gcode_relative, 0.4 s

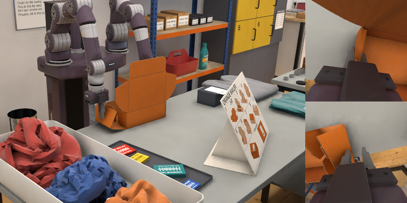R 413 -241 62, 0 0 -100, -8 -100 0, 35. L 464 92 21, 36 -3 -93, -8 -100 0, 14. Base. Camera 1691 -1250 731, -64 68 -34, 72 69 3

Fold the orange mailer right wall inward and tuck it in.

T1 G91 G1 X2.7 Y37.9 Z31.4 A0.0 B0.0 C0.0 S36.0
T2 G91 G1 X0.0 Y0.0 Z0.0 A0.0 B0.0 C0.0 S11.8
